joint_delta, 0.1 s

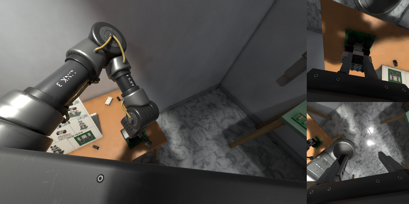R joints 159 47 -128 126 -81 44 147, 371 -350 521, 0 0 -100, 18 -98 0, 110. L joints 91 -8 -131 132 -72 -27 -93, 325 127 127, 19 15 -97, -62 78 0, 31. Torso joints 836. Camera 120 7 739, 55 6 -83, 10 -99 0

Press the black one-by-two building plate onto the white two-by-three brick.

R500499500500500500501500 L496503496499501494497470
